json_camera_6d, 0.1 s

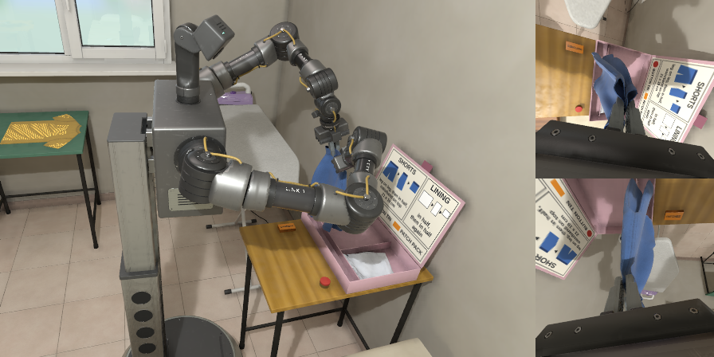R 271 -40 1369, 0 23 97, -93 36 -9, 7. L 246 -96 1420, 23 74 64, 93 -37 8, 6. Base. Camera 1049, 9 -84 -53
{"right": {"position": [0.271, -0.040, 1.369], "rotation": [0.368, 0.906, -0.211, -0.930, 0.358, -0.085], "gripper": 0.007}, "left": {"position": [0.246, -0.096, 1.420], "rotation": [-0.293, -0.571, 0.767, 0.927, -0.365, 0.083], "gripper": 0.006}, "base": [0.000, 0.000, 0.000]}

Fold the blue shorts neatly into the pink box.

{"right": {"position": [0.248, -0.037, 1.356], "rotation": [0.356, 0.911, -0.208, -0.934, 0.340, -0.109], "gripper": 0.005}, "left": {"position": [0.222, -0.093, 1.407], "rotation": [-0.296, -0.575, 0.763, 0.933, -0.344, 0.102], "gripper": 0.004}, "base": [0.000, 0.000, 0.000]}
